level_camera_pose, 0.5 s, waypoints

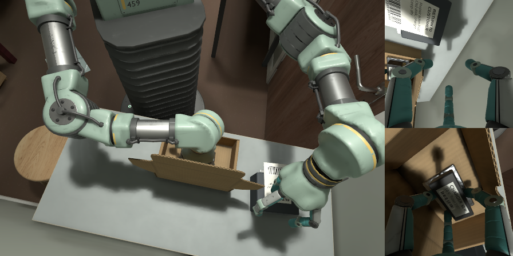R 41 688 181, 0 100 0, 94 0 33, 54, tips 0 -33 146, 35 21 147, -29 14 145. L 210 527 29, -18 93 -32, 70 -11 -70, 72, tips 0 45 146, 38 -22 147, -38 -22 147. Base. Camera 1534, 4 92 38, 100 -4 0
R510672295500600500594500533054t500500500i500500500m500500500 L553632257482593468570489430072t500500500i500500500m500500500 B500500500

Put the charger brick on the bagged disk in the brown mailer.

R510674295500600500595500532064t500495500i504503501m495502500 L553632257482593468570489430073
